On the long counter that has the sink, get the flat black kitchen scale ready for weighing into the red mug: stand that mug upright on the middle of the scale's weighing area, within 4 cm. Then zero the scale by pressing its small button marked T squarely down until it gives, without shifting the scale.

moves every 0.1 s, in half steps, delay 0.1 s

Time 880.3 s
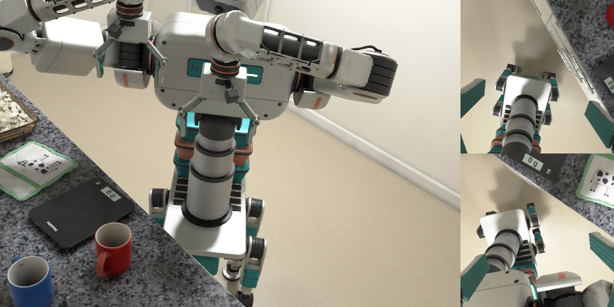C536 R451644528500600500400500503144e374613520 L509651482500600500400500502144e592603489

hold
R499504484
R498512459500502500494
R497522426
R496532401500504500496
R495540385498504500500
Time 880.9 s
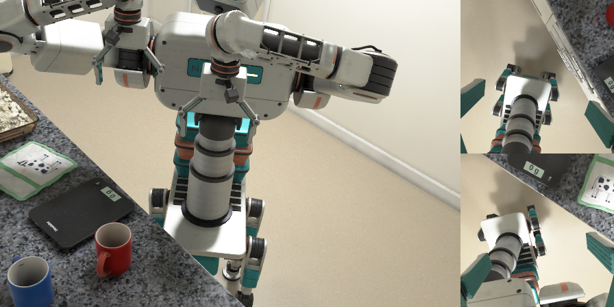C536 R450646521500600501400500503135e374615520 L509651482500600500400500502144e592603489

R494544378498506500497
R494546378
R495548376498506502496
R496550377496506501500
R498552377496506501497
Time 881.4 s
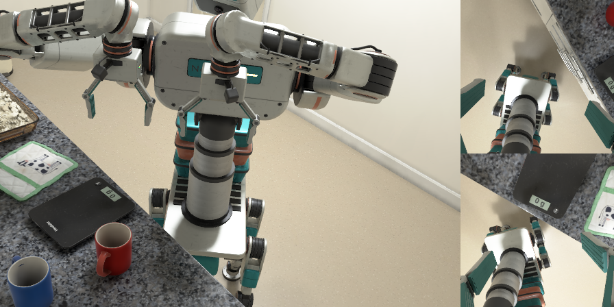C536 R449655495500600502400500507127e373620518 L509651482500600500400500502144e592603489

R500552380
R504552378498504500496
R509552377498506500500e531526457
R511552378496506499497e540524453
R514550378e547524448
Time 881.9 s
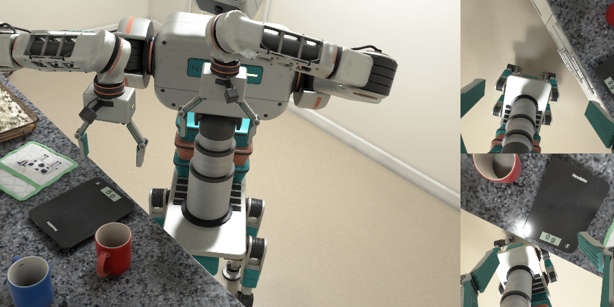C536 R450666469500600501401500511117e379623510 L509651482500600500400500502144e592603489

R518548379496504501496
R525544378496504499500
R529544379498506500500
R531538390
R529532406498504500500
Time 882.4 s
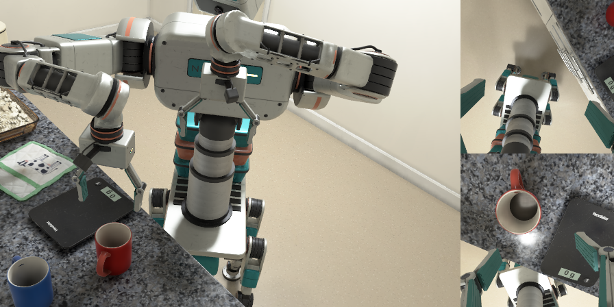C536 R455677442500600501401500515112e394628497 L509651482500600500400500502144e592603489

R523520435
R513510464496502501497
R507502487
hold
hold
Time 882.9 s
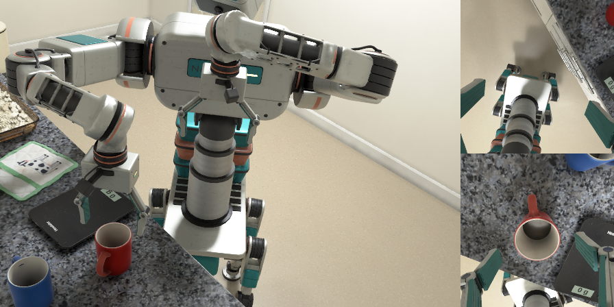C536 R457680433500600500401500516109e400628493 L509651482500600500400500502144e592603489

hold
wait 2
R500524500
R500550500
R500576500e491554496
R500584500
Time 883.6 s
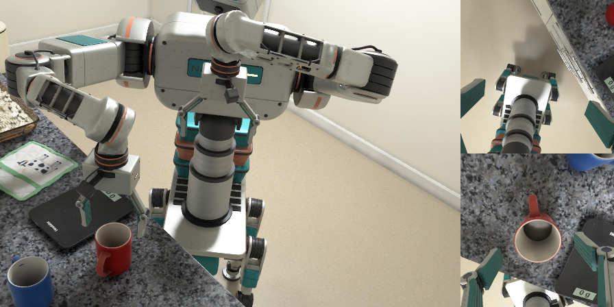C536 R458683433500600500401500516109e400630493 L510651482500600500400500502144e592603489

R500578502
R500562500
R500546500
R500534500
R500520500
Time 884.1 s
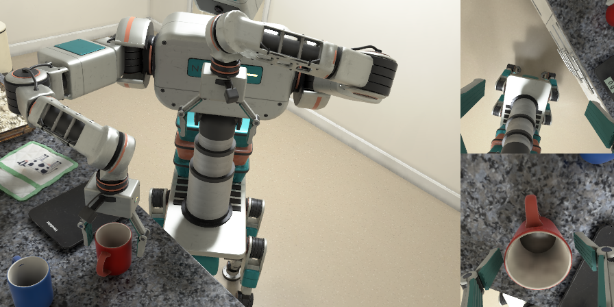C536 R458698433500600500401500516109e398640493 L509651482500600500400500502144e592603489

R500510500
hold
R500502500500500498460
R500500500500500498460
R500500500500500500460
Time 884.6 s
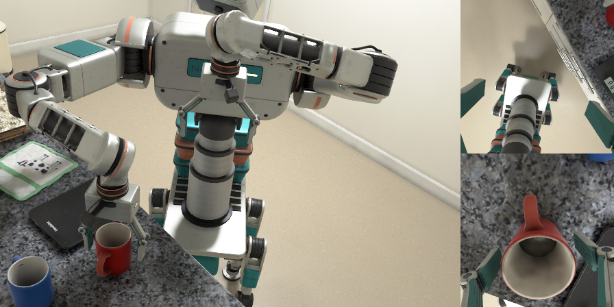C536 R458701433500600500401500516109e398642493 L510651482500600500400500502144e592603489

R500500500500500500460
R502500500500500500460
R502500500500500500490
R500496500500500500490
R500478500500500500490
R500456500
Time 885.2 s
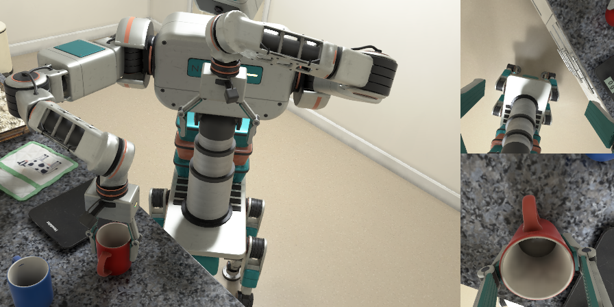C536 R458701433500600500401500516076e398642493 L509651482500600500400500502144e592603489

R500436500
R502432500
R502452500
R500474500
hold
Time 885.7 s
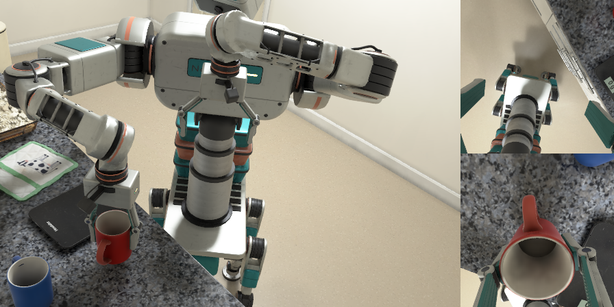C536 R458690433500600500401500516076e399635493 L509651482500600500400500502144e592603489

hold
hold
R482492521
R460486545
R436482573e421504549
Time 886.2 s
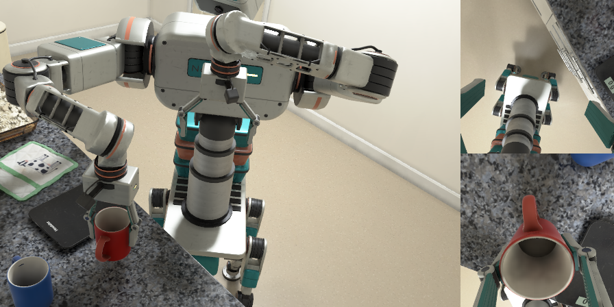C536 R456689435500600500401500516076e398634493 L510651482500600500400500502144e592603489

R422482590e407502565
R415488599e401506578
R410494602
R410506602
R415518599
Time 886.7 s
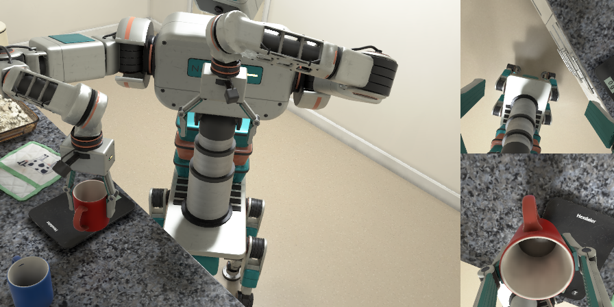C536 R439687454500600499401501516076e379635507 L510651482500600500400500502144e592603489

R433534580
R454546556
R476546530
R489540512502500500535
R497524504
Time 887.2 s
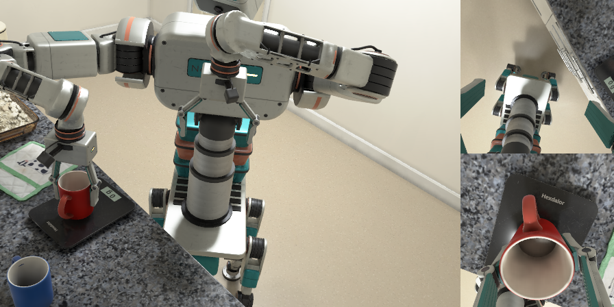C536 R428695468500600500401500516076e365640523 L509651482500600500400500502144e592603489

R500512502
hold
hold
hold
hold
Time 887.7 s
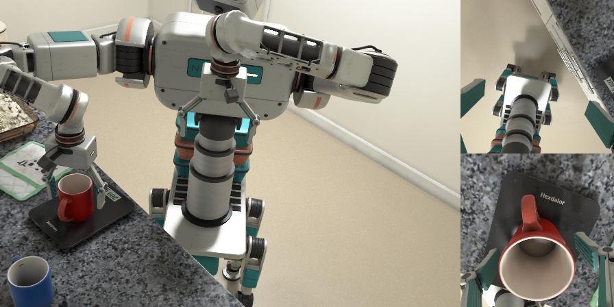C536 R428697468500600500401500516111e365641523 L509651482500600500400500502144e592603489

hold
hold
R500470500
R500440502
R502404509
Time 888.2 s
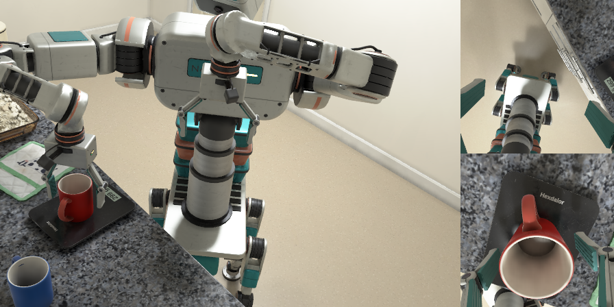C536 R428695468500600500401500516111e365641523 L509651482500600500400500502144e592603489

R507394524502500500460
R515416558502500500460
R522454594504500501460
R525500617504500501460
R527534620504500499460
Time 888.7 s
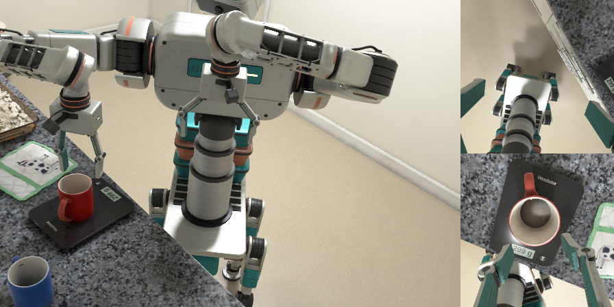C536 R430678479500600500401500516071e364633525 L510651482500600500400500502144e592603489

R522572600504500499460
R517600577506500499460
R511610547504500499460
R505606524502500498471
R502582509
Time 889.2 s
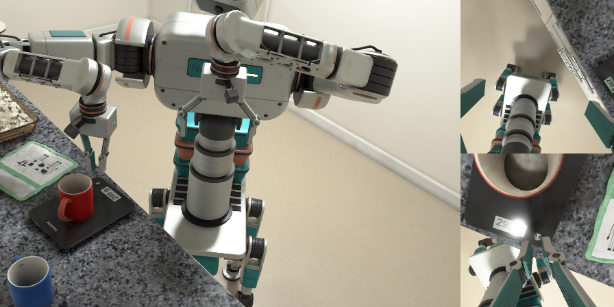C536 R434695496500600503401499516004e360640532 L509651482500600500400500502144e592603489

R501558504
R500538502
R500528500
R500518500
hold
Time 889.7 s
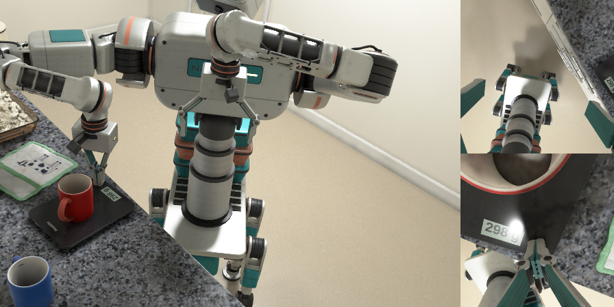C536 R434705497500600502401500516000e359645533 L510651482500600500400500502144e592603489

hold
hold
hold
R500484500
R500454500502500498510
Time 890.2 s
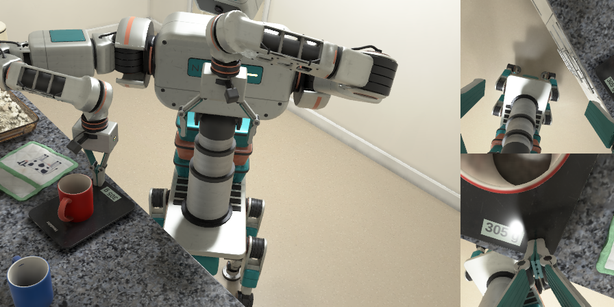C536 R434705497500600502401500516000e359645533 L510651482500600500400500502144e592604489

R501412506502500500506
R505384515500500500540
R509376535500500500540
R510382549502500500540
R512400553502500500540
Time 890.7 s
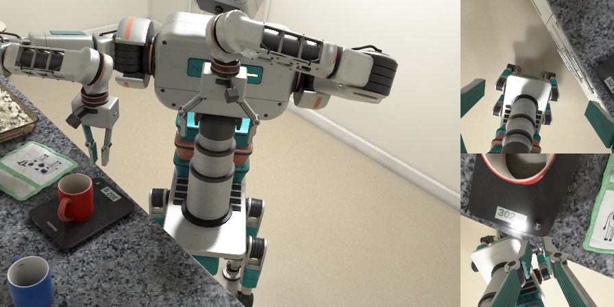C536 R435685500501600502401500516030e360639533 L510651482500600500400500502144e592603489

R510420549502500500540
R508450532502500500540
R503476515
hold
hold
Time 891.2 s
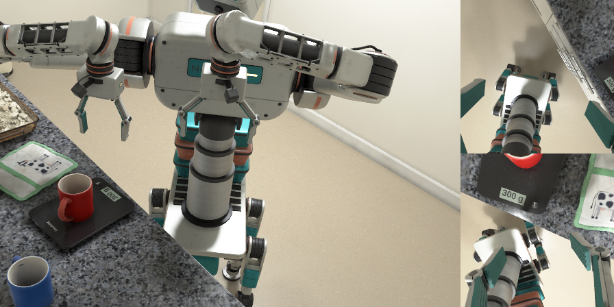C536 R437672508501600503401500516099e360632533 L509651482500600500400500502144e592603489

hold
hold
hold
hold
R500500500
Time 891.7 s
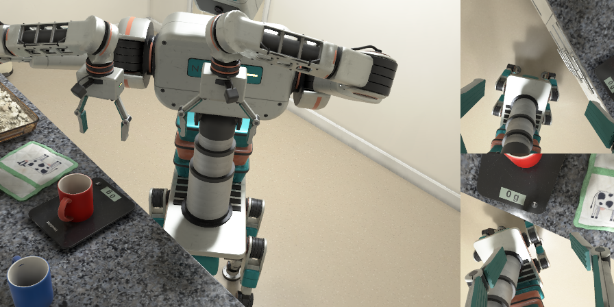C536 R437672508501600503401500516099e361632533 L509651482500600500400500502144e592603489

hold
hold
hold
hold
hold
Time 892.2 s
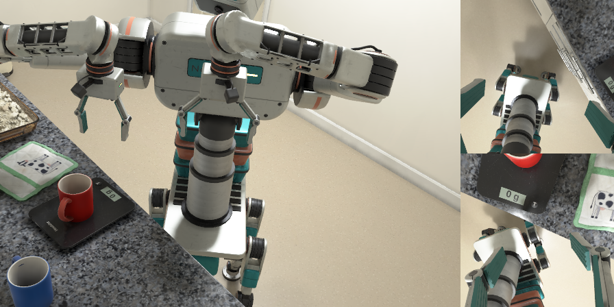C536 R437672508501600503401500516099e361632533 L509651482500600500400500502144e592603489

done
